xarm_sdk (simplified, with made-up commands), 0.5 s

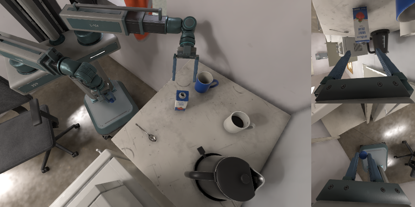R 408 91 898, 4 7 -100, -23 -97 -7, 26. L 594 424 1044, 71 -59 -38, 64 77 1, 80. Camera 858 145 1585, -39 18 -90, 53 84 -6
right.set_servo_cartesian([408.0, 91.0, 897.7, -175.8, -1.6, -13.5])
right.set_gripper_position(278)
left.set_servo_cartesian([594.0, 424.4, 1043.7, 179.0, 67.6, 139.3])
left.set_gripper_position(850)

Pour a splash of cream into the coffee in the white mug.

right.set_servo_cartesian([393.3, 106.5, 911.5, -161.2, 9.0, -1.5])
right.set_gripper_position(215)
left.set_servo_cartesian([594.8, 424.6, 1043.0, 179.1, 67.7, 139.3])
